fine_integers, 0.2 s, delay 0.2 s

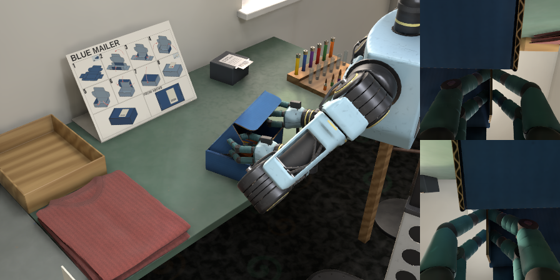R 439 -111 916, 99 1 -14, 0 100 2, 0, tips 19 -10 129, 19 3 129, -19 5 130, -19 -8 131. L 436 100 915, 99 2 -14, -2 100 -2, 0, tips 19 9 130, 19 -5 130, -19 -6 130, -19 8 131. Base. Camera -128 1197 1807, 41 -70 -58, -86 -51 0
43856,-11092,91555,117,17083,181,0,1868,-1006,12893,1857,341,12895,-1857,486,12983,-1857,-847,13118,43567,10038,91498,-298,17145,-8,0,1851,855,12999,1857,-548,13011,-1857,-647,13041,-1857,751,13110,0,0,0

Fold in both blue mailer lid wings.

43876,-11014,91521,47,17066,85,0,1865,124,12405,1857,-1303,11963,-1857,-1455,11822,-1857,1597,11748,43570,9994,91418,-249,17159,46,2022,1851,2263,13028,1857,-2088,13033,-1857,-2064,13056,-1857,2195,13059,-2,-1,1
